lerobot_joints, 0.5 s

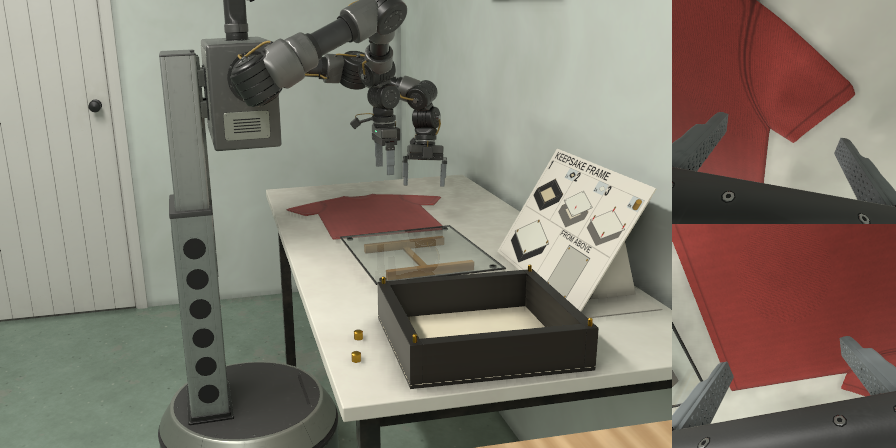R joints 118 -8 -134 105 -38 16 -160, 457 -16 164, 0 0 -100, 0 100 0, 110. L joints 86 8 -115 49 -63 27 40, 630 132 66, -11 -21 -97, 99 -13 -8, 110. Torso joints 775. Base. Camera -115 -2042 639, 19 94 -29, 98 -21 -4
{"right_j1.pos": 117.8, "right_j2.pos": -8.1, "right_j3.pos": -133.9, "right_j4.pos": 105.0, "right_j5.pos": -38.0, "right_j6.pos": 15.9, "right_j7.pos": -160.5, "right_grip.pos": 100, "left_j1.pos": 86.2, "left_j2.pos": 7.6, "left_j3.pos": -115.5, "left_j4.pos": 48.8, "left_j5.pos": -62.9, "left_j6.pos": 27.0, "left_j7.pos": 39.7, "left_grip.pos": 100, "t1.pos": 775.3, "forward.pos": 0.0, "left.pos": 0.0, "turn_left.pos": 0.0}

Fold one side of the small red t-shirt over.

{"right_j1.pos": 117.8, "right_j2.pos": -8.1, "right_j3.pos": -134.0, "right_j4.pos": 105.1, "right_j5.pos": -37.9, "right_j6.pos": 15.9, "right_j7.pos": -160.5, "right_grip.pos": 100, "left_j1.pos": 89.5, "left_j2.pos": 1.7, "left_j3.pos": -120.5, "left_j4.pos": 43.0, "left_j5.pos": -67.7, "left_j6.pos": 21.9, "left_j7.pos": 43.5, "left_grip.pos": 100, "t1.pos": 775.3, "forward.pos": 0.0, "left.pos": 0.0, "turn_left.pos": 0.0}
